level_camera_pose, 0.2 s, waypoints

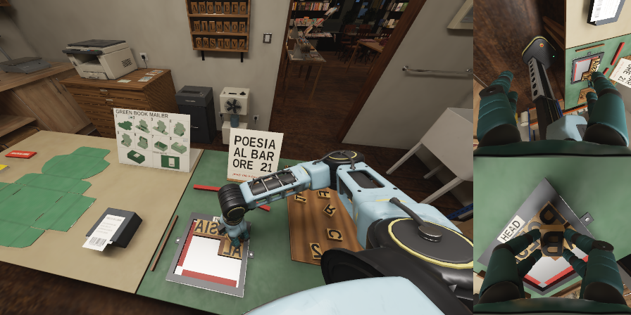R -10 583 211, 0 100 -1, 60 -1 -80, 31, tips 19 -23 131, 19 24 131, -19 23 131, -19 -24 131. L -473 305 -89, 35 92 16, 28 -27 92, 112, tips 19 66 131, 19 -66 131, -19 -66 131, -19 66 131. Base. Camera 655, 0 70 72, 100 0 0
R498646303500600499560499420031t500500500i500500500m500500500r500500500 L382576228535592516528473592112t500500500i500500500m500500500r500500500 B500500500

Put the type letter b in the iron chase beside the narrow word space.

R482647298500600500591500458016t500508498i500486496m500487496r500514495 L382576228536592516528473592112
